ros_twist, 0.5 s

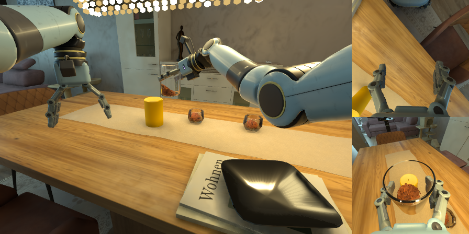R 829 -280 227, 81 41 -43, 45 -90 -1, 79. L 634 28 160, -11 0 -99, 0 100 0, 104. Camera 162 -36 334, 86 -36 -37, -39 -92 0

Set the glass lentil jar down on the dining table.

right_twist: {linear: {x: -0.040, y: 0.185, z: -0.023}, angular: {x: 0.01, y: 0.00, z: 0.24}}
right_gripper: {position: 0.047}
left_twist: {linear: {x: 0.000, y: 0.000, z: 0.000}, angular: {x: 0.00, y: 0.00, z: 0.00}}
left_gripper: {position: 0.104}
